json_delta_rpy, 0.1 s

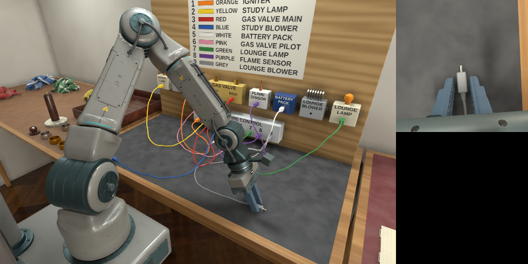R 391 -265 15, 3 -41 -91, -100 -8 1, 22. Base. Camera -131 -440 528, 72 52 -46, 57 -82 -3

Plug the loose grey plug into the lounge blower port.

{"arm": {"rotation": {"roll": 0.1, "pitch": 0.1, "yaw": 0.2}}}
